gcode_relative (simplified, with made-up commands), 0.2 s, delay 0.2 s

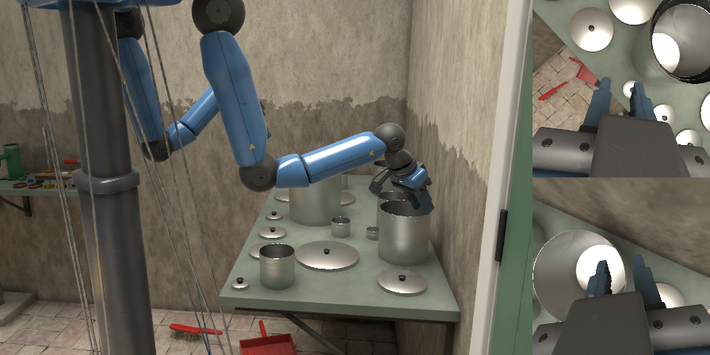R 498 -493 171, 50 -17 -85, -32 -95 0, 30. L 499 105 287, 48 -13 -87, -26 -97 0, 26. Base. Camera -559 -1034 584, 66 70 -28, 73 -69 -3

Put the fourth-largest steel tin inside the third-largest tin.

T1 G91 G1 X-0.3 Y-0.6 Z-9.8
